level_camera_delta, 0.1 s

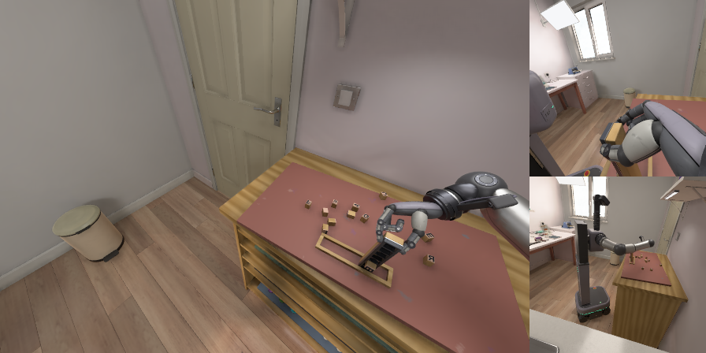R 254 342 200, -50 55 -67, -80 0 60, 16, tips 11 19 104, 12 58 105, 5 38 53, -8 36 47. Base. Head 0 40. Camera 1372, 0 64 77, 100 0 0

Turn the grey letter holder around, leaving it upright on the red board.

R500500501500500500485t503516496i503485496m500500500r500500500 E500500
